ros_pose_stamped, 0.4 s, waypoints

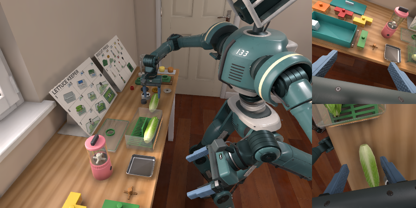R 402 -267 120, -2 0 -100, 91 -42 -2, 68. L 435 377 252, 72 -27 -64, -33 -94 2, 110. Base. Camera 616 717 761, -19 -80 -57, -97 24 -2
right_pose: {position: {x: 0.4024, y: -0.2666, z: 0.1204}, orientation: {x: -0.843, y: -0.538, z: 0.006, w: 0.007}}
right_gripper: {position: 0.0682}
left_pose: {position: {x: 0.4350, y: 0.3770, z: 0.2523}, orientation: {x: 0.892, y: -0.149, z: 0.419, w: 0.082}}
left_gripper: {position: 0.1100}
base: {forward: 0.0000, left: 0.0000, turn_left: 0.000}

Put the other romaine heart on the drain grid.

right_pose: {position: {x: 0.3962, y: -0.2850, z: 0.0752}, orientation: {x: -0.840, y: -0.542, z: 0.004, w: 0.001}}
left_pose: {position: {x: 0.4354, y: 0.3771, z: 0.2520}, orientation: {x: 0.892, y: -0.149, z: 0.418, w: 0.082}}
base: {forward: -0.0002, left: -0.0001, turn_left: 0.000}
